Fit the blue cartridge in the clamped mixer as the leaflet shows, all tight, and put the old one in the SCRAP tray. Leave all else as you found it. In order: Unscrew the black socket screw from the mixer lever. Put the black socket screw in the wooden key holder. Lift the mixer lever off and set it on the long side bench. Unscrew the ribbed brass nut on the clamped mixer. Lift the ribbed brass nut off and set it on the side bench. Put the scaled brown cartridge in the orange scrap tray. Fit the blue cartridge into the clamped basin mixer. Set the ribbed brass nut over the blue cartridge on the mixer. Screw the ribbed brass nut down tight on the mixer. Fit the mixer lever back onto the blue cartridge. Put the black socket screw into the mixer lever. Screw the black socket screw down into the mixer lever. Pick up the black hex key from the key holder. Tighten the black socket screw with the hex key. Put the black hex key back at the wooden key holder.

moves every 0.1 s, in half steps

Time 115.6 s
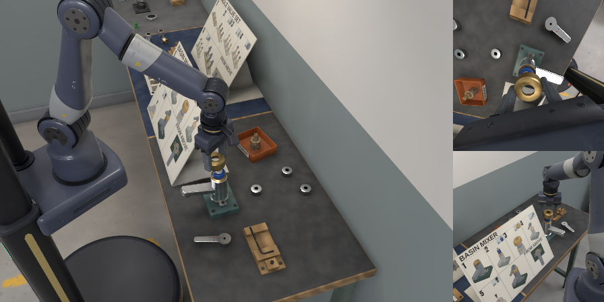C544 R492709452500600500439500420053e424600463

R514518490
R504524496
R500528500
R500528500
R498522500
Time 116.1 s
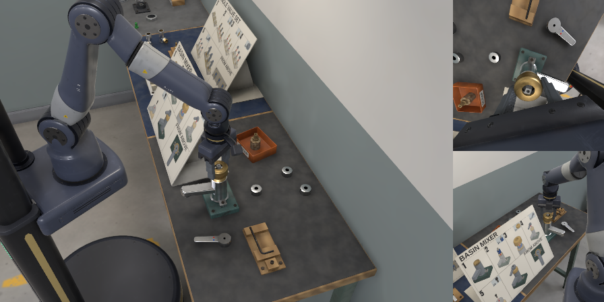C544 R494716451500600500439500420053e429602461

R498512500
R498510500
R500512500
R500508500
R498502500
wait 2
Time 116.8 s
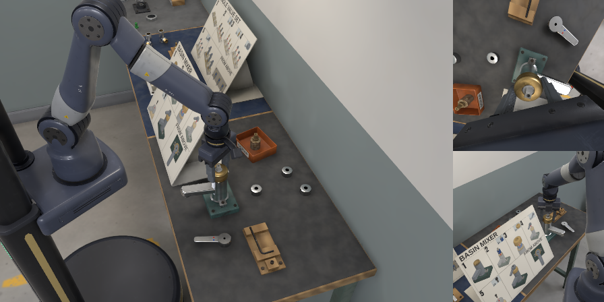C544 R494718451500600500439500420053e431603461

R498502500500546500500
R498502500500592500500
R498502500500612500500
R498502500500612500500
R498502500500610500500
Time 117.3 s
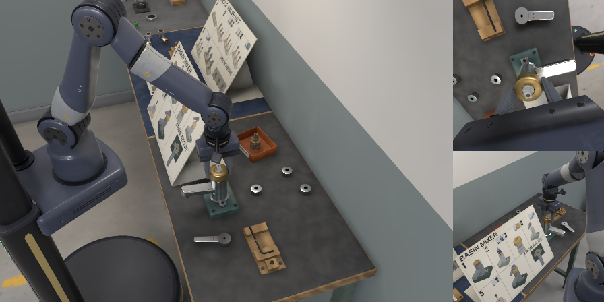C544 R494718451500600500402500482053e431603461

R498502500500612500500
R498502500500610502500
R496502500500614502500
R496502500500614502500
R496502500500612502500
